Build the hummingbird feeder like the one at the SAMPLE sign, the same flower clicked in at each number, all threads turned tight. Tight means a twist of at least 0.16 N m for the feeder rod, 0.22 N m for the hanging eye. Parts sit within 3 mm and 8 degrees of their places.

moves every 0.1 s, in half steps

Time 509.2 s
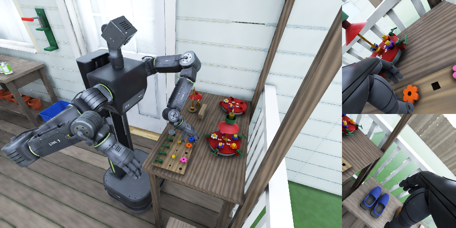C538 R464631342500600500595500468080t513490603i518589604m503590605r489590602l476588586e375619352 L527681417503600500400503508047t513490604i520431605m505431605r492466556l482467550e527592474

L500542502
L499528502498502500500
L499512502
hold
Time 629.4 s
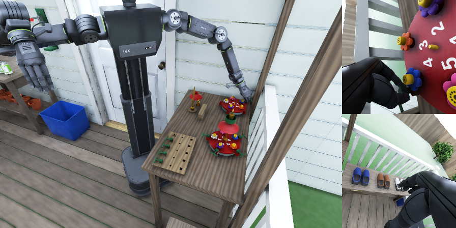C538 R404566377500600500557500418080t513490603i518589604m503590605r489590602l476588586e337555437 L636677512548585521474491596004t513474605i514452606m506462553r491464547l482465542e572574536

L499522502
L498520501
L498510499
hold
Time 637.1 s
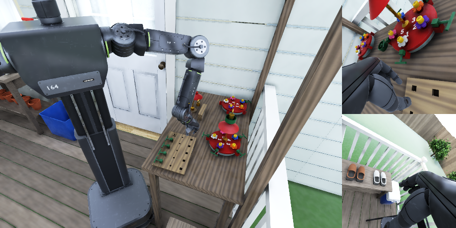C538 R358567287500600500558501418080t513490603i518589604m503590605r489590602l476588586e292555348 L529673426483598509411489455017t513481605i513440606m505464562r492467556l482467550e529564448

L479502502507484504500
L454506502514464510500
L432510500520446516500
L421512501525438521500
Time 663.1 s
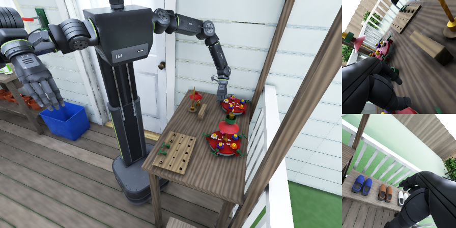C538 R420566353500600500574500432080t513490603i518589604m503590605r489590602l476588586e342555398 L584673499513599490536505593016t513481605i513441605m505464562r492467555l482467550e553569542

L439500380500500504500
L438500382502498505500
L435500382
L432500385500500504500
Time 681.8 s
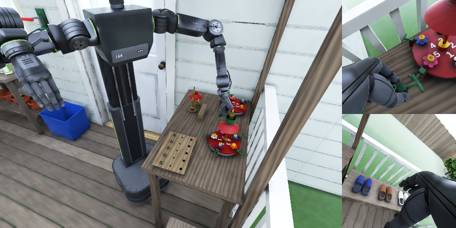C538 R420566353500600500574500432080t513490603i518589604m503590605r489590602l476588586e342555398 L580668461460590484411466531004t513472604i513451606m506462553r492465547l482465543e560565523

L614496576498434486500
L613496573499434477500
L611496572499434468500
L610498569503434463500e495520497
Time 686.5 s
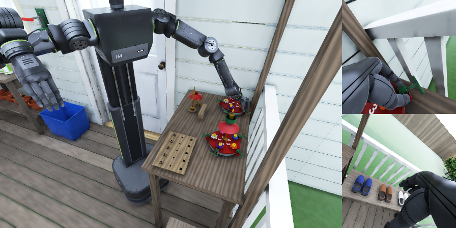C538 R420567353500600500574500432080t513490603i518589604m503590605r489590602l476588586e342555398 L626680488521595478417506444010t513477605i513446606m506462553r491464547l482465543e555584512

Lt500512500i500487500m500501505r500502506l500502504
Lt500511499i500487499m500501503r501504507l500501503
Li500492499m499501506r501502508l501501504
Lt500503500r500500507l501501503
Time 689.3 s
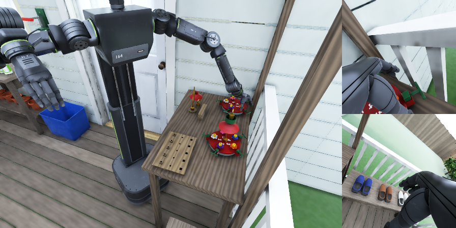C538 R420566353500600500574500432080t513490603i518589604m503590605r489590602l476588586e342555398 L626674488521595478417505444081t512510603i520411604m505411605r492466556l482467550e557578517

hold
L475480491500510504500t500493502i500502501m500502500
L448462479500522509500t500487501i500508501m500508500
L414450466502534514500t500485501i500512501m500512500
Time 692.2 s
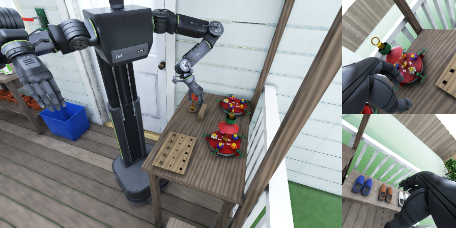C538 R422567353500600500575500433080t513490603i518589604m503590605r489590602l476588586e343555397 L534638451500600500421500561034t513484605i520437605m505438605r492466555l482467550e561566519

B505495537
B506494549
B508492558
B509491566
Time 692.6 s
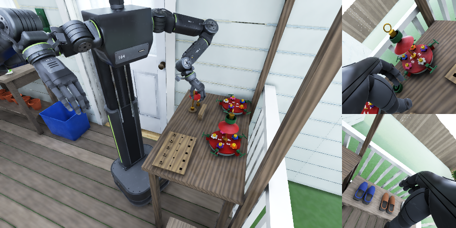C538 R441567349500600500583500445080t513490603i518589604m503590605r489590602l476588586e357555381 L538638461500600500413500549034t513484605i520437605m505438605r492466555l482467550e555566533

B509490572
B509490575
B510490576
B510490574
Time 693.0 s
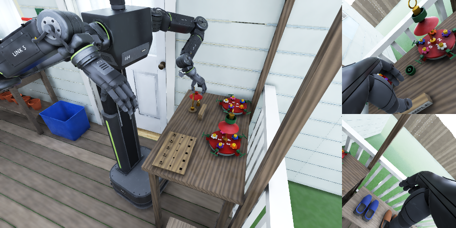C538 R471567348500600500593500464080t513490603i518589604m503590605r489590602l476588586e382555361 L541638479500600500404500529034t513484605i520437605m505438605r492466555l482467550e542566553

B509490571
B508491565
B507492557
B506494547
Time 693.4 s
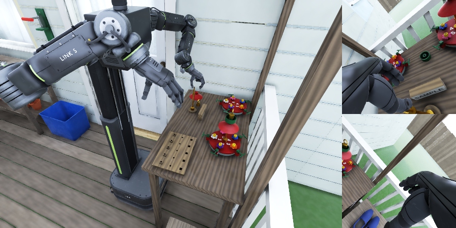C538 R498567352499600500599501484080t513490603i518589604m503590605r489590602l476588586e408555348 L541639495500600500400500509034t513484605i520437605m505438605r492466555l482467550e527566568

B504495535
B503497522
B501499510
hold
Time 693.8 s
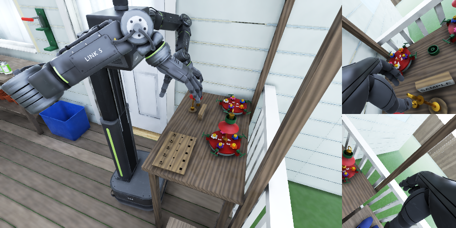C538 R508567356499600500600501491080t513490603i518589604m503590605r489590602l476588586e419555344 L540638502500600500400500502034t513484605i520437605m505438605r492466555l482467550e520566573

hold
hold
hold
hold
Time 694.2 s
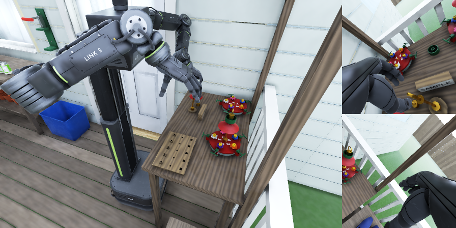C538 R508566356500600500600500491080t513490603i518589604m503590605r489590602l476588586e418555344 L540638502500600500400500502034t513484605i520437605m505438605r492466555l482467550e520566572

L496520502
L495542503
L495556503
L496556502
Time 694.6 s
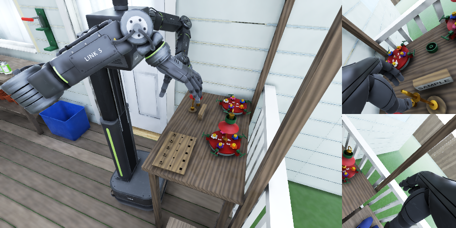C538 R508567356500600500600500491080t513490603i518589604m503590605r489590602l476588586e418555344 L540644502500600500400500502034t513484605i520437605m505438605r492466555l482467551e521569571

L497554504
L498552501
L498552501e507520486
L498548501e508518483
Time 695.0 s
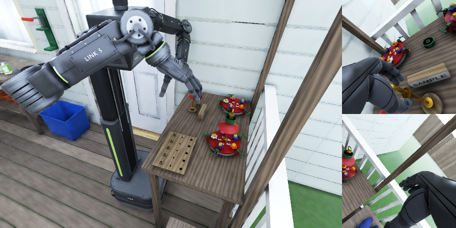C538 R508567356500600500600500491080t513490603i518589604m503590605r489590602l476588586e418555344 L540654502500600500400500502034t513484605i520437605m505438605r492466555l482467551e521574568

L497532504
hold
L498502501
hold
hold
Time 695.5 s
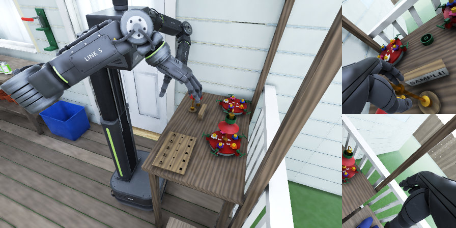C538 R508567356500600500600500491080t513490603i518589604m503590605r489590602l476588586e418555344 L539659502500600500400500502034t513484605i520437605m505438605r492466555l482467551e522575567

Lt500497500i500503500m500503500
Lt500494500i500505500m500505500
Li500505500m500505500
Lt500495500i500505500m500505500
Lt500495500i500505500m500505500
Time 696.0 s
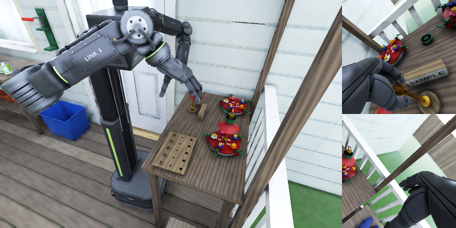C538 R508567356500600500600500491080t513490603i518589604m503590605r489590602l476588586e418555344 L539659502500600500400500502023t513478605i520443605m505444605r492466555l482467551e522575567

Lt500496500i500505500m500505500
Lt500496500i500505500m500505500
Lt500495500i500506500m500506500
Lt500495500i500506500m500506500
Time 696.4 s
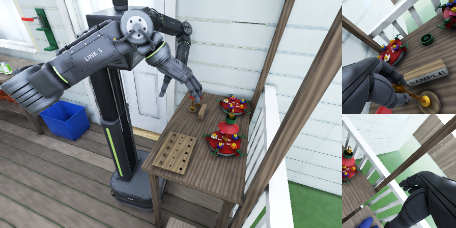C538 R508567356500600500600500491080t513490603i518589604m503590605r489590602l476588586e418555344 L539659502500600500400500502011t513473605i520449606m505450606r492466555l482467551e522575567

Lt500495500i500506500m500506500
Lt500500499i500505500m500501500
Lt500492497i499503498m500503498l500500499
Lt501485495i498505497m499505496r500500498l500500498
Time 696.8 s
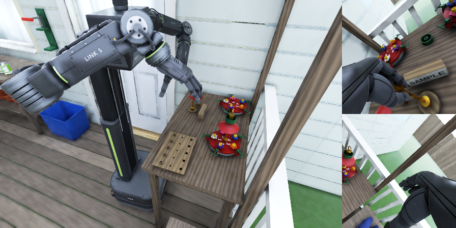C538 R508567356500600500600500491080t513490603i518589604m503590605r489590602l476588586e418555344 L539659502500600500400500502006t513472605i520454606m505453606r492466555l482467550e522575567

Lt502483494i498505497m499506496l501500498
L498494501t501489496i499504498m500505497r500500498l501500498
L498474501t500491497i499505498m500506497r500500498l501500498
L504452503r500500498
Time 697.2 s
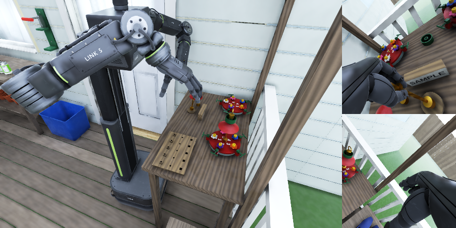C538 R508567356500600500600500491080t513490603i518589604m503590605r489590602l476588586e418555344 L539657502500600500400500502002t513468603i520454605m505453605r492466552l483467548e522575567

L530442504498490501500r500500498l500500498
L562442506500478500500
L592452508500468500500t500489496m500507497r500500498l500500498e522468490
L605464508500464500500t500487495i499506498r499500498e527478477
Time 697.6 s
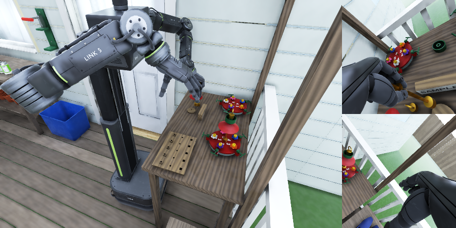C538 R508566356500600500600500491080t513490603i518589604m503590605r489590602l476588586e418555344 L549648503500600500400500491002t513468604i519454605m505454605r492466550l482467546e523569568

L612476507500462500500m500508497r499500498l500499498e530482470
L614480508500462500500r500499498e530490464
L612484509499462498500m499508496e532492459
L613484511499462498500r500499499l500499499
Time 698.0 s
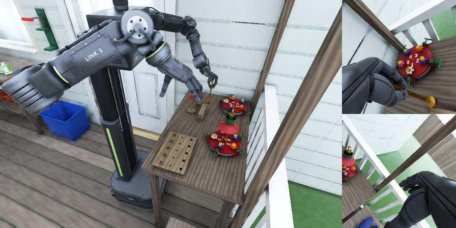C538 R508567356500600500600500491080t513490603i518589604m503590605r489590602l476588586e418555344 L570644504499600500405499468001t513468603i520455605m506454605r492465548l482466544e528567562

L612486512501460497500
L612486509502460499500e539490433
L612488509502460499500e539488427
L614486508501462497500r500499499e537494419
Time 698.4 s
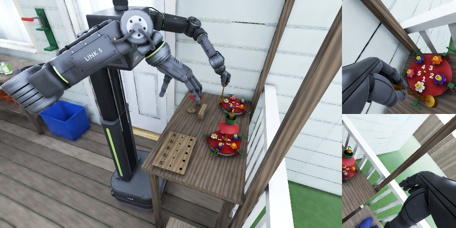C538 R508567356500600500600500491080t513490603i518589604m503590605r489590602l476588586e418555344 L591643505499600500416499445000t513468603i520455605m505454605r492465547l482465543e535566551

L615486510501462497500e531506410
L611488510501464497500
L586506509501470497500
L555524505501480497500
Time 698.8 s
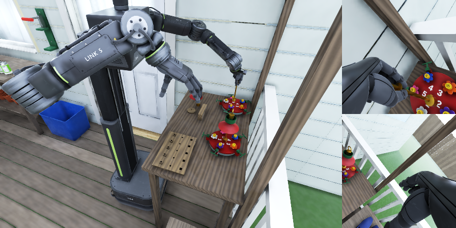C538 R508567356500600500600500491080t513490603i518589604m503590605r489590602l476588586e418555344 L611641507499600500431499428000t513467603i520455605m505454605r492464547l482465543e540568535

L524524504501490497500
hold
L500502504
hold
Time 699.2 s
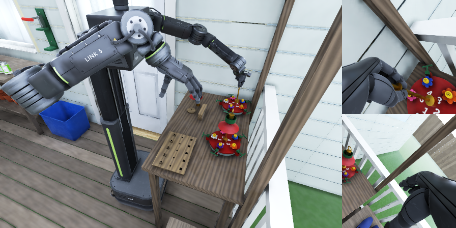C538 R508567356500600500600500491080t513490603i518589604m503590605r489590602l476588586e418555344 L614645507499600500434500425000t513467603i520455605m505454605r492464547l482465543e540571529

hold
L497510504512500501500
L496518506522500505500
L495522504522500505500
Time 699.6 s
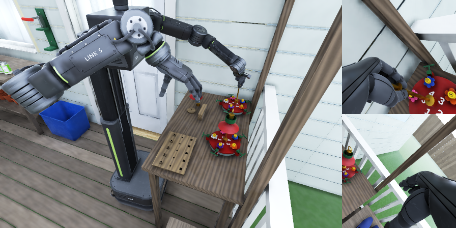C538 R508567356500600500600500491080t513490603i518589604m503590605r489590602l476588586e418555344 L614646508498600506434503425000t513467603i520455605m505454605r492464547l482465543e540572525

L495520503
L495524503
L495524504
L495524504
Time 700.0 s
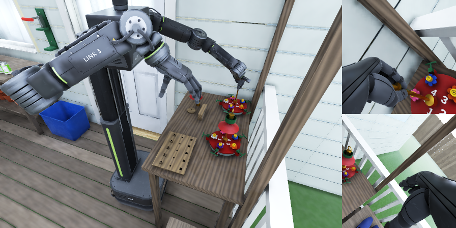C538 R507567355500600500600500491080t513490603i518589604m503590605r489590602l476588586e418555344 L614649508497599511434507425000t513467603i519456604m505456604r492464547l482465543e539575519

hold
Lt501487495m500504498
hold
hold
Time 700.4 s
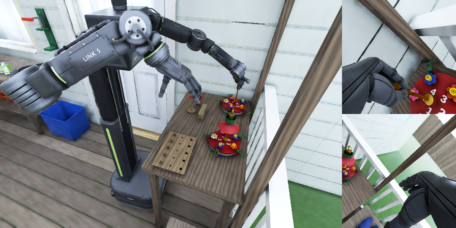C538 R507567356500600500600500491080t513490603i518589604m503590605r489590602l476588586e418555344 L614650508497599511434507425000t513468603i519457604m505457603r492464547l482465543e538576518

L500500504
L497484504
L500470504
L498462505499498498500
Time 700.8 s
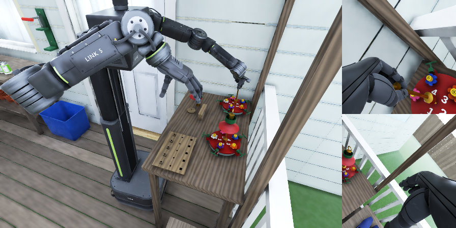C538 R508567356499600500600501491080t513490603i518589604m503590605r489590602l476588586e418555344 L614648508497599512434506425000t514467603i519456604m505456603r492464547l482465543e539574521

L496468502i499505498
hold
hold
hold
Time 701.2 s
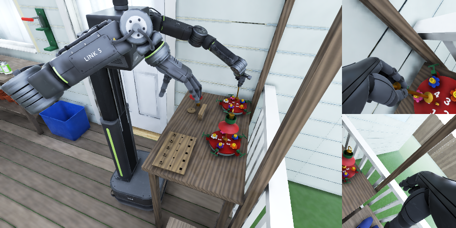C538 R507566356500600500600500491080t513490603i518589604m503590605r489590602l476588586e418555344 L614644508497599511434507425000t514467603i520456604m505456603r492464547l482465543e540572524

hold
hold
hold
L495496504
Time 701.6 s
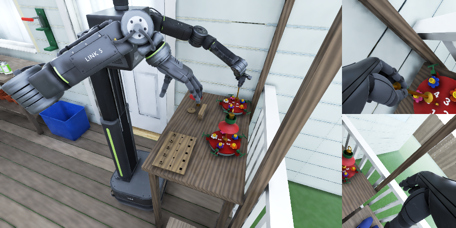C538 R508567356499600500600501491080t513490603i518589604m503590605r489590602l476588586e418555344 L614645508497599511434506425000t514467603i520456604m505456603r492464547l482465543e540572523

L494496505t499489496i498506498m500505498
hold
hold
hold
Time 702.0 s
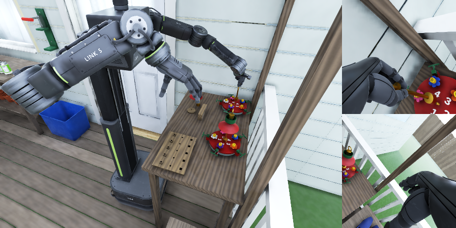C538 R508567356500600500600500491080t513490603i518589604m503590605r489590602l476588586e418555344 L614644508497599511434507425000t514467604i519456604m505456604r492464547l482465543e540572524

L496514500500500504500
L495526498500500509500
L495530498
L497524499
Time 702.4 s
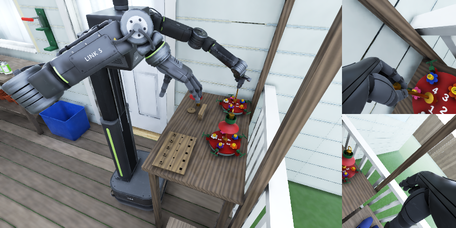C538 R508567356500600500600500491080t513490603i518589604m503590605r489590602l476588586e418555344 L613648508493599511434504425000t514467604i519456605m505456604r492464547l482465543e539575520

L498520501
L497522504
L496516502
hold
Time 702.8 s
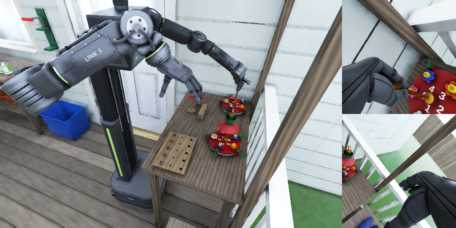C538 R508567356500600500600500491080t513490603i518589604m503590605r489590602l476588586e418555344 L614652507493599511434504425000t514467604i519456605m505457604r492464547l482465543e538578516

hold
hold
L494500507
L494500507500502500500
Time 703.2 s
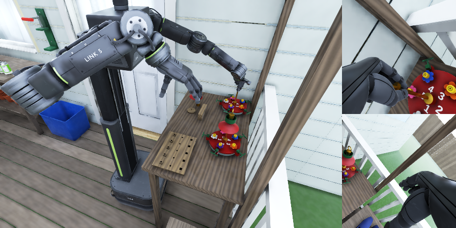C538 R508567356500600500600500491080t513490603i518589604m503590605r489590602l476588586e418555344 L614652507493599511434504425000t514467604i519456605m505457604r492464547l482465543e538578515

L494500507500516500500
L494500507500532500500e509484553
L494500507500542500500
L493502508500544500500
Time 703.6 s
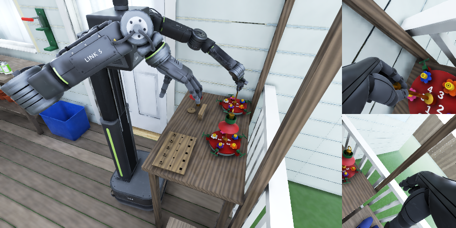C538 R508567356500600500600500491080t513490603i518589604m503590605r489590602l476588586e418555344 L614652507495599512423504436000t515467604i519456605m505457603r492464547l482465543e539575523

L494502507498544501500
L494502507498546501500
L494502507500546500500
L494502507500546500500t497489495
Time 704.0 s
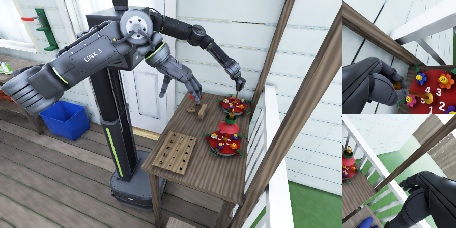C538 R508567356500600500600500491080t513490603i518589604m503590605r489590602l476588586e418555344 L613652507498599513408504460000t516467604i519455605m505458603r492464547l482465543e538573533

L495502509500546500500
L495502509500546500500
L495502509500546500500t495489496i499508496e496488533
L495502509500546500500e497486528
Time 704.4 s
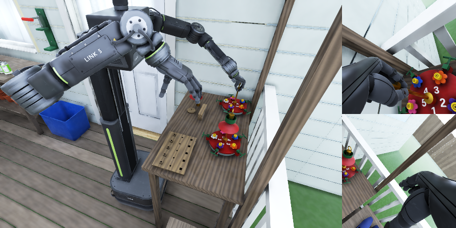C538 R508567356500600500600500491080t513490603i518589604m503590605r489590602l476588586e418555344 L613652508502599513401504487000t516467603i520455605m505458603r492464547l482465543e537571540

L497500508500546500500
L497500508500546500500i498506498
L497500508500546500500
L498500510500546500500
